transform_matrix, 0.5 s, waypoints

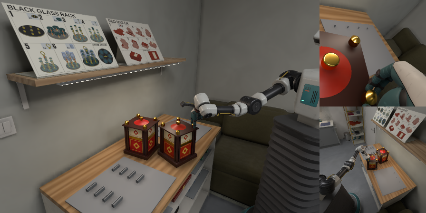R 603 -270 239, -1 0 -100, -31 -95 1, 21, tips 16 29 124, 24 64 126, 6 64 125, -10 43 56, -22 42 51. Base. Camera 1090 669 724, -25 -91 -33, -96 27 0
matrix: 0.952 -0.307 -0.009 0.603 -0.307 -0.952 -0.002 -0.270 -0.007 0.005 -1.000 0.239; gripper: 0.021; thumb: 0.016 0.029 0.124; index: 0.024 0.064 0.126; middle: 0.006 0.064 0.125; ring: -0.010 0.043 0.056; little: -0.022 0.042 0.051
base: 0.000 0.000 0.000

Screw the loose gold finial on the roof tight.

matrix: 0.938 0.346 -0.009 0.603 0.346 -0.938 0.006 -0.271 -0.006 -0.009 -1.000 0.239; gripper: 0.028; thumb: 0.015 0.025 0.124; index: 0.024 0.068 0.125; middle: 0.006 0.068 0.125; ring: -0.010 0.042 0.060; little: -0.021 0.040 0.056
